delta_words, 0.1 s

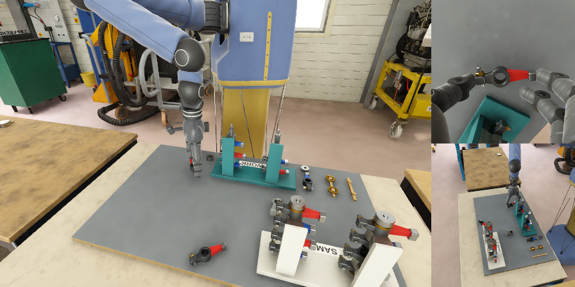R -75 463 650, 0 100 1, -18 -1 98, 78, tips 0 -52 177, 15 58 178, -15 38 177. Base. Camera 525, -1 51 86, 100 1 0

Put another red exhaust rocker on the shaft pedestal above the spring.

R right 6 up 49 cw 6 close 15t500514499i500479499m500500500 B500500500
